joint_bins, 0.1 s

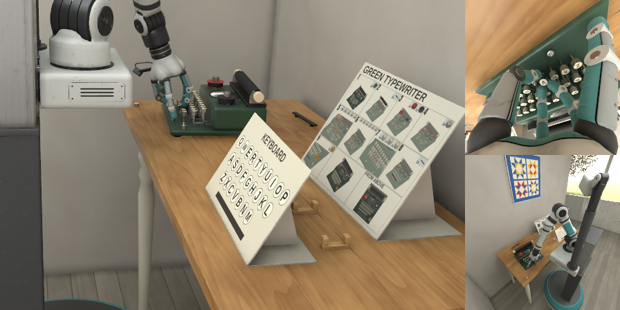R joints -55 21 137 -62 21 115, 352 284 55, 37 -2 -93, 93 -2 37, 16, tips 0 -17 146, 98 -31 141, 10 13 145, -9 12 145, -98 -32 140. Torso joints 669. Base. Camera -42 -1616 580, 27 91 -33, 96 -26 7

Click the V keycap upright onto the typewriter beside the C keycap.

128 122 129 142 131 113 25 128 129 128 128 128 128 128 128 128 129 127 128 128 128 128 128 128 128 128
